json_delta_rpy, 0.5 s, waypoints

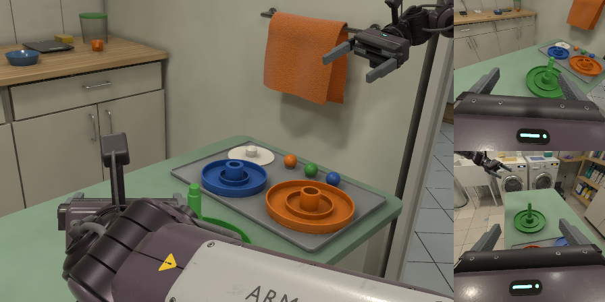R 340 -415 348, 59 73 -34, 79 -61 8, 110. L 562 116 272, 43 -85 -29, -90 -44 -5, 110. Base. Camera 304 553 573, 26 -87 -42, -95 -31 4

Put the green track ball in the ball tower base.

{"right": {"position": {"x": 0.4, "y": -0.2, "z": -0.2}, "rotation": {"roll": -0.1, "pitch": 0.0, "yaw": 0.0}}, "left": {"position": {"x": 0.5, "y": -0.1, "z": -0.3}, "rotation": {"roll": -0.1, "pitch": -0.1, "yaw": 0.0}}, "base": {"forward": 12.4, "left": -39.5, "turn_left": 8.9}}
